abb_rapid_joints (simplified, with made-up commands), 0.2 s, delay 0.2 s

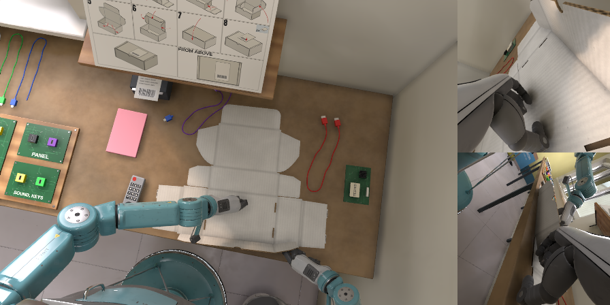R joints -37 57 10 94 -55 40 50, 298 -427 8, 44 0 -90, 28 95 13, 27, tips 16 18 106, 16 76 108, 6 43 74. L joints 55 -9 -92 62 31 -40 10, 418 -182 -2, 21 6 -98, -28 96 0, 22, tips 14 -21 106, 17 -72 105, 6 -44 72. Torso joints 313. Base. Camera 292 -204 1286, 22 3 -98, 14 -99 0
T_ROB_R: MoveAbsJ [-37.5,57.3,10.5,94.5,-54.6,39.9,50.1], v10, fine, tool0;
T_ROB_R: g_MoveTo 27.3;
T_ROB_R: Set_thumb [16.0,17.6,106.3];
T_ROB_R: Set_index [16.1,76.3,107.6];
T_ROB_R: Set_middle [6.1,43.5,74.5];
T_ROB_L: MoveAbsJ [55.0,-9.2,-92.2,62.0,31.0,-40.3,10.0], v10, fine, tool0;
T_ROB_L: g_MoveTo 22.4;
T_ROB_L: Set_thumb [14.4,-20.6,105.5];
T_ROB_L: Set_index [16.9,-72.3,105.3];
T_ROB_L: Set_middle [6.2,-43.7,72.5];
Set_torso [313.2];
Set_base [0.0,0.0,0.0];

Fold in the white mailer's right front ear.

T_ROB_R: MoveAbsJ [-19.3,66.5,-6.0,88.7,-57.9,43.2,62.9], v400, fine, tool0;
T_ROB_R: g_MoveTo 27.1;
T_ROB_R: Set_thumb [15.1,18.0,105.9];
T_ROB_R: Set_index [15.9,76.4,107.6];
T_ROB_R: Set_middle [6.1,43.6,74.5];
T_ROB_L: MoveAbsJ [54.3,-9.3,-92.5,60.6,30.7,-39.5,9.9], v30, fine, tool0;
T_ROB_L: g_MoveTo 27.2;
T_ROB_L: Set_thumb [15.7,-17.7,106.4];
T_ROB_L: Set_index [15.9,-75.1,107.2];
T_ROB_L: Set_middle [6.2,-43.8,71.9];
Set_base [0.0,0.2,0.0];
